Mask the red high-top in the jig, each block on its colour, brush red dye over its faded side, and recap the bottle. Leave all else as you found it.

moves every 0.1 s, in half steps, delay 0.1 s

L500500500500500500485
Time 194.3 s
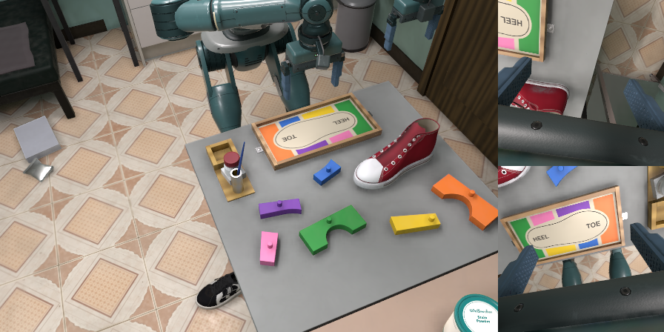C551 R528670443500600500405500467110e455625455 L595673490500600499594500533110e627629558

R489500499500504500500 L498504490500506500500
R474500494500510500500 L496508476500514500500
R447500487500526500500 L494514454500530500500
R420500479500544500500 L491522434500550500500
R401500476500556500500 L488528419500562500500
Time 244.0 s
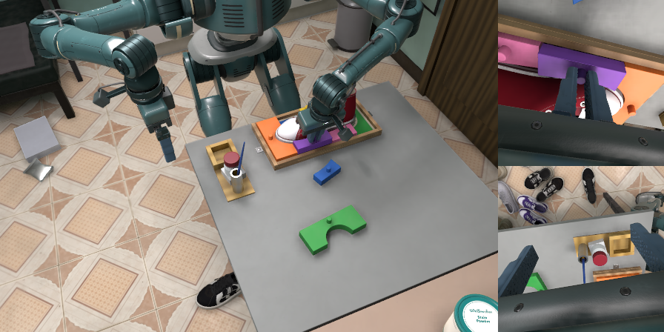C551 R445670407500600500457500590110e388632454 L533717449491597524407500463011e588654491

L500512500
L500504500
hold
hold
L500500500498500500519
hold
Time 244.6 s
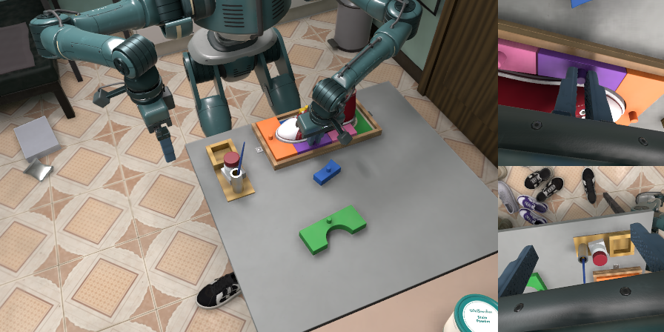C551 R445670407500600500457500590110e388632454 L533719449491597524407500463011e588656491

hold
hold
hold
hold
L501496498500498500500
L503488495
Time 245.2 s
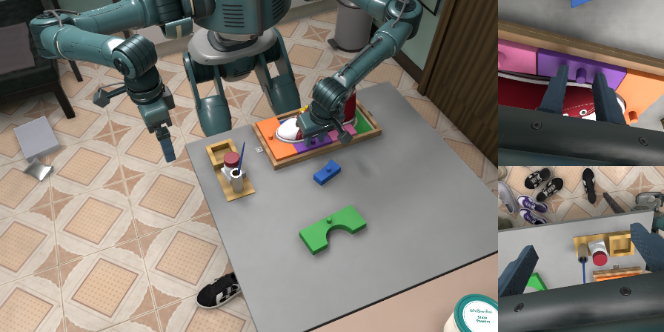C551 R445670407500600500457500590110e388632454 L533719449491597523407500463030e589656491

L507480480495492497500
L516476457487484491500e492472492
L524480432481474488500
L534488413476466486500
L531496418476468487500
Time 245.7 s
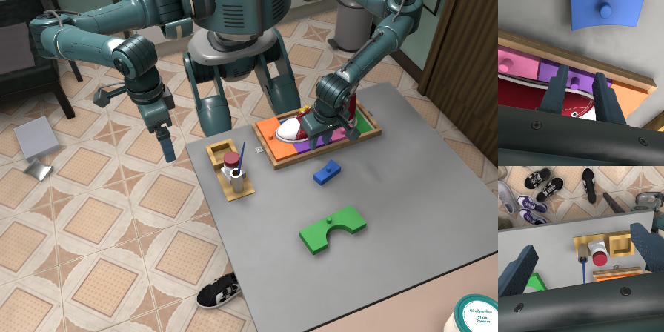C551 R445670408500600500457500590110e388632454 L536714440494599513412501452030e587651490

L522500441482478492500
L514500465488488495500
L507500486
L501500496500498500500
hold
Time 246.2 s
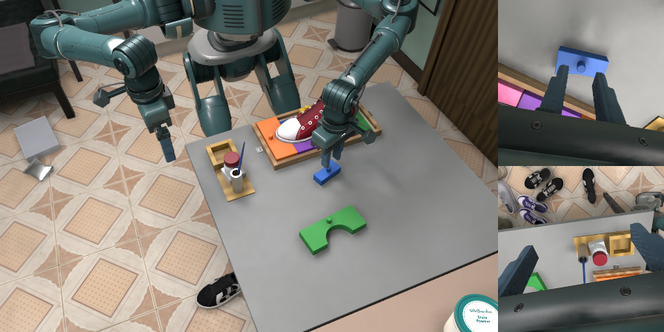C551 R445670407500600500457500590110e388632454 L542714426500600499422499437030e584651488

L499502502500500500500
hold
L500500500
L500506500
L498516500500502500500
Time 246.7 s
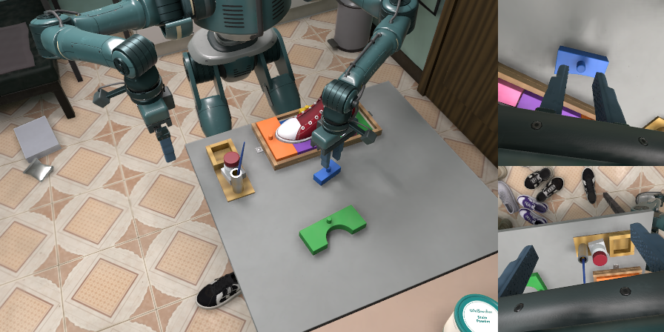C551 R445670408500600500457500590110e388632454 L542714426500600499422499437030e584651488

L498526500
L498532500
L500530502e498508499
L500522502
L500512500
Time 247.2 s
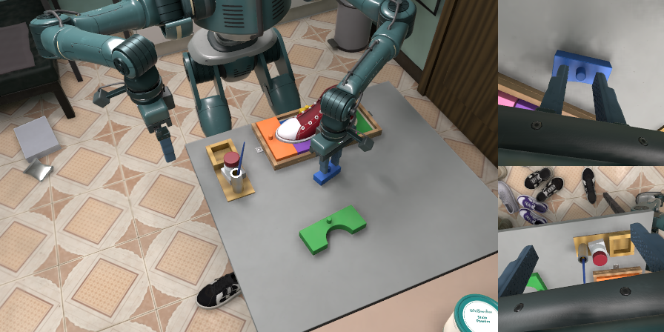C551 R445670407500600500457500590110e388632454 L541721426500600500422500438030e584654488

hold
hold
L500498498500502500500
hold
hold
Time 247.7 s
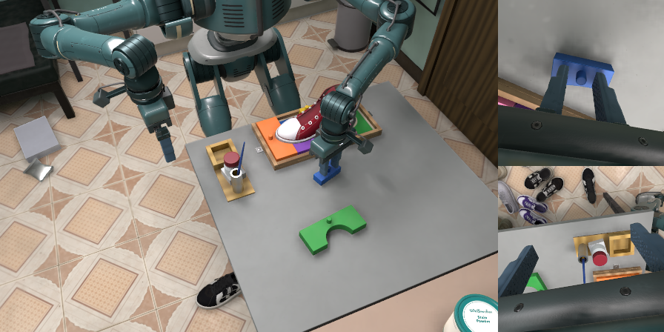C551 R445670408500600500457500590110e388632454 L541722426500600500422500438030e583654488

L500500500500500500470
hold
hold
hold
hold
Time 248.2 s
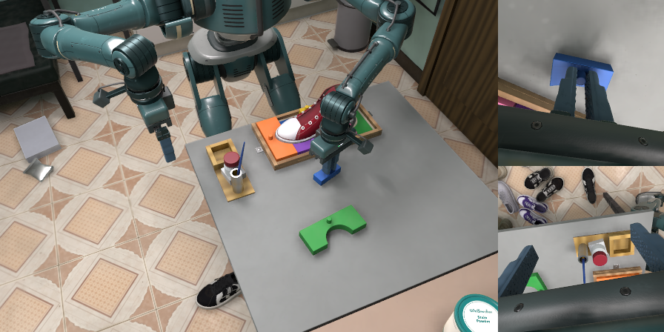C551 R445670407500600500457500590110e388632454 L541722426500600500421500438011e583654488

hold
L499494502
L497482503500498500500
L491462506500492500500
L483442513500480500500
L474432519502464500500
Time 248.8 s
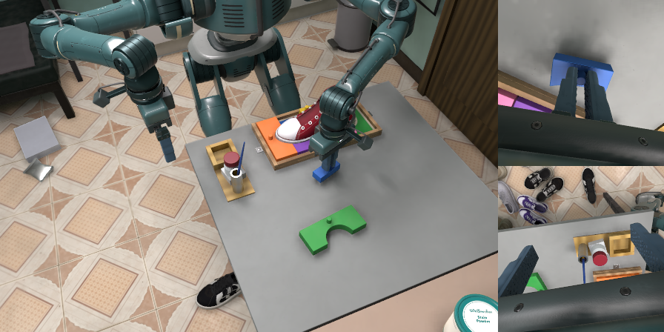C551 R445670407500600500457500590110e388632454 L540718427500600499423499436011e584652488

L466428527502448500500
L463436532500436500500e498460500
L465444534500430500500e499460502
L467456533500428500500e499470502
L467466533500428500500e496474501
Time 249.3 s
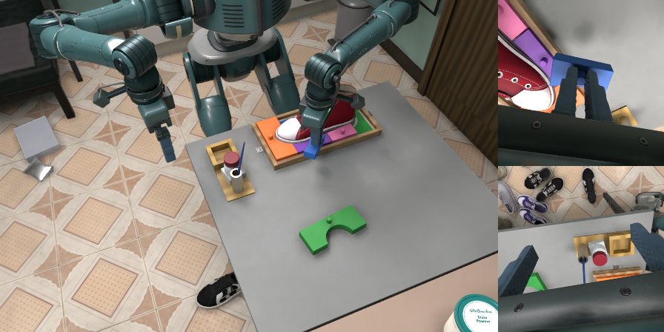C551 R445670408500600500457500590110e388632454 L532701434500600499463500407011e584642488

L472474534502430500500e499474504
L474478536502430500500
L474482537500428500500
L477486539500428500500
L481490538500430500500
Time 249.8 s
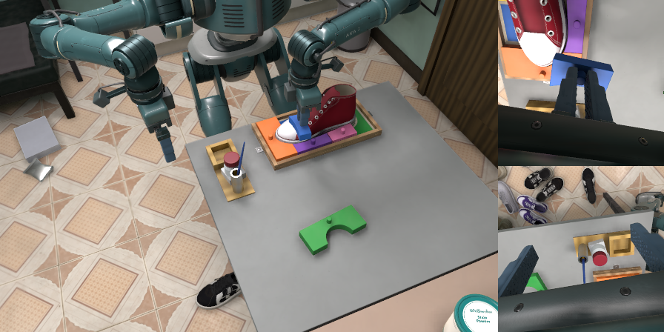C551 R445670407500600500457500590110e388632454 L524693444501600500529500404011e584636489

L481492538500430500500e501480506
L481490540500430500500e502476508
L484490541500428500500e504478509
L488492542500428500500e504480509
L490492544500428500500e507480511
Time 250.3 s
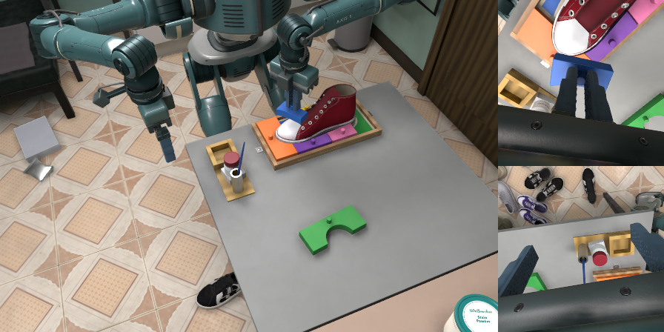C551 R445670408500600500457500590110e388632454 L519691455501600500582499442011e584631491

L490492544500428502500e505478511
L493494545500428502500e505478513
L495500547500430500500e505478513
L496510550502434500500
L499530552502444500500
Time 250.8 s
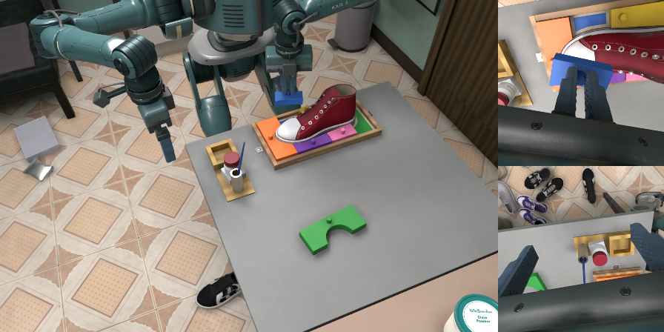C551 R445670407500600500457500590110e388632454 L517690467500600500600500505011e586625494

L500558549500462500500
L502578539500478500500
L504582524500490500500
L504568509
L504544499e498518492
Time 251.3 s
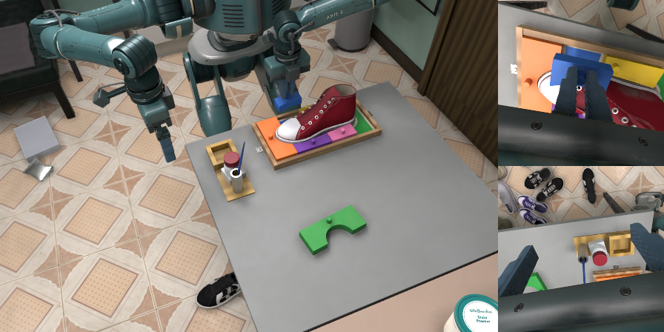C551 R445670408500600500457500590110e388632454 L517703478500600500593499536011e587630493

L503522497
L501506498
hold
hold
hold
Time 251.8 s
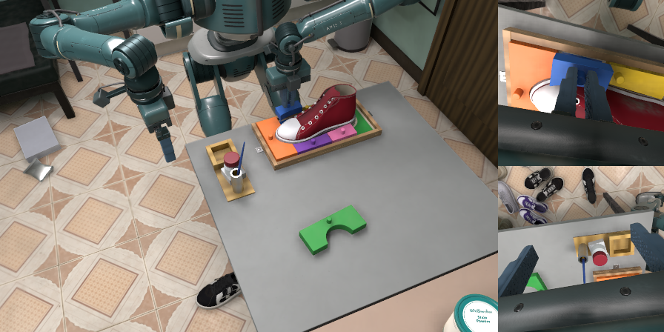C551 R445670407500600500457500590110e388632454 L517712478500600500593500536011e587632492

L501506498
L503514497500502500500
L503518497
L503516495
L501516498
L500518500
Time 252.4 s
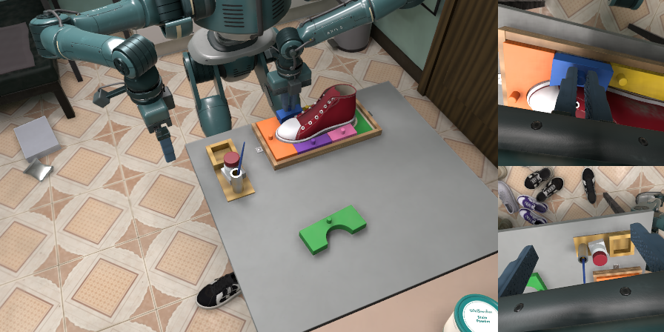C551 R445670407500600500457500590110e388632454 L518715477500600500593500536011e587634492

L500520500
L500520500
hold
hold
L500500500
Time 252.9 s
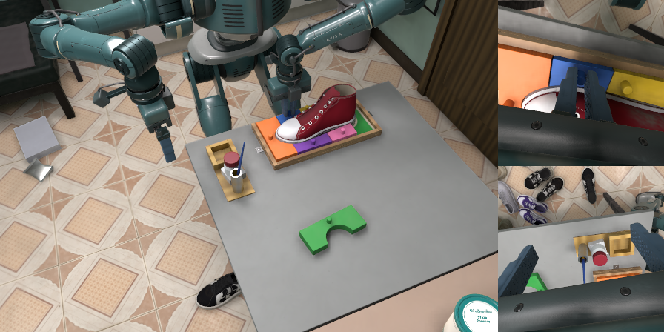C551 R445670407500600500457500590110e388632454 L518720477500600500593499536011e586637491

hold
L500500500498500500519
hold
hold
hold
L500498500
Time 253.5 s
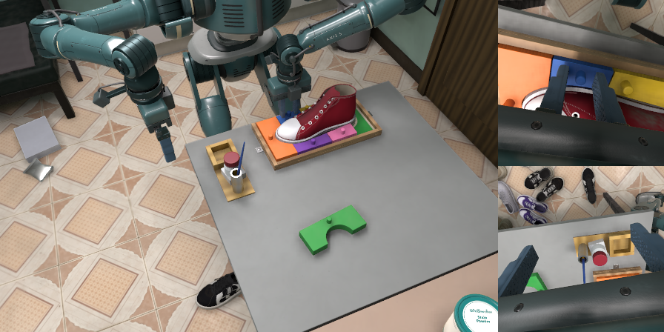C551 R445670407500600500457500590110e388632454 L518720477500600499593500536030e587637491

L500490500
L498476499
L495452489
L492430477500498498500
L488428453495498497500e482458501
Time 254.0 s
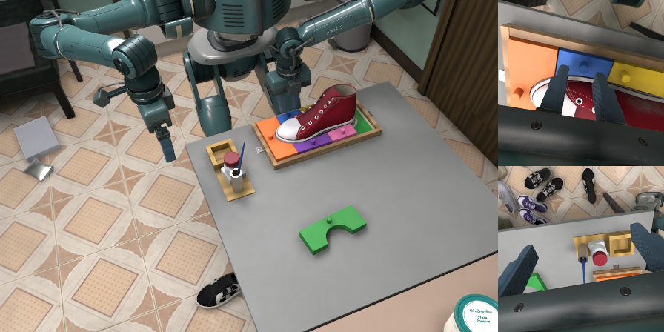C551 R445670407500600500457500590110e388632454 L517712476500600499593500536030e587634492

L483440426493498496500e469464491
L483470401488496495500e455484478
L485494384486494493500
L494512380483494492500
L503518373481494490500
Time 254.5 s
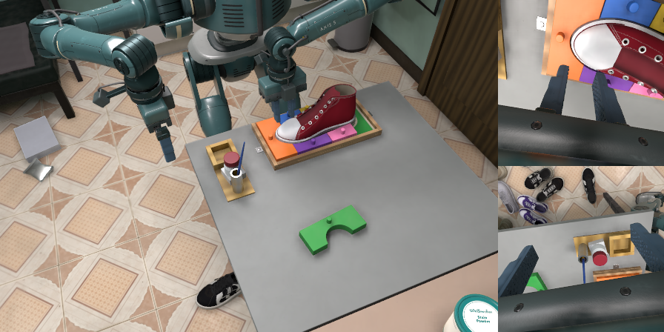C551 R445670407500600500457500590110e388632454 L514702455505600492592499539030e578628488

L514522375481494490500e452518475
L522524377479494491500
L533522378480494493500
L544522380480494493500
L553522383480494493500e472534487
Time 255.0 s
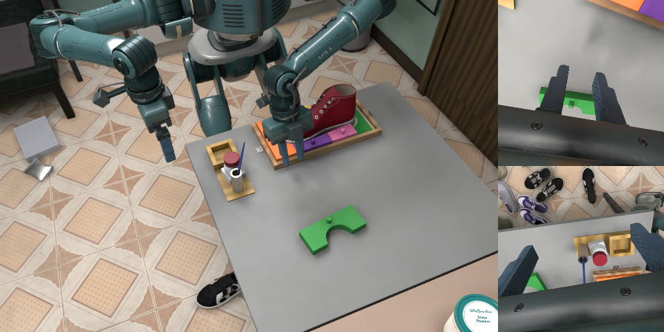C551 R445670408500600500457500590110e388632454 L519707418514596474589499545030e566635481

L559522392482496492500e472538487
L566520401486498493500e473538490
L566522411489498497500
L551516433491498498500
L535510460
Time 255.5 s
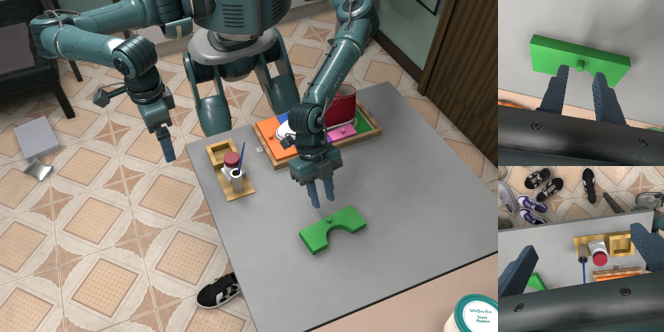C551 R445670407500600500457500590110e388632454 L535712392520591464587500548030e558645478

L518506481
hold
hold
hold
L500510498
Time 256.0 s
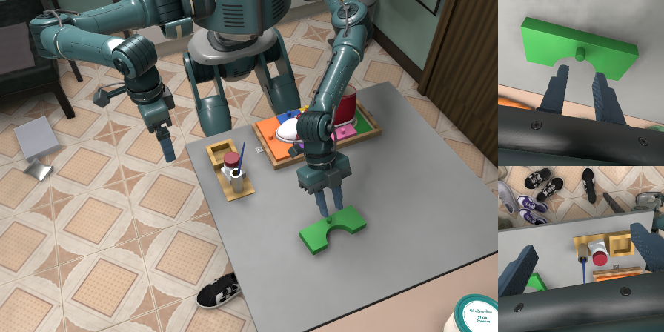C551 R445670407500600500457500590110e388632454 L538713388520590462587501548030e555649477

L495522497
L493532498501502498500
L495532497
L496526499
L500516500
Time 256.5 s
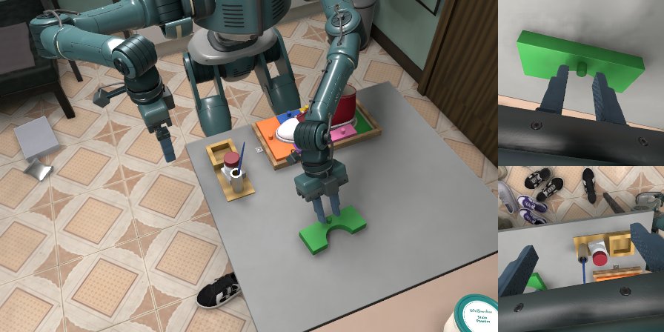C551 R445670407500600500457500590110e388632454 L537720388521590463588499548030e552654477

L500508500
L500504500
hold
hold
L500500500500500500470
hold
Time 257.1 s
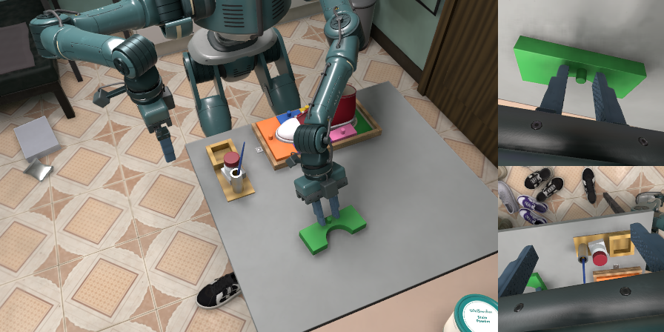C551 R445670407500600500457500590110e388632454 L537722388521590463588499548030e551655477

hold
hold
hold
hold
L500498500
L507492502
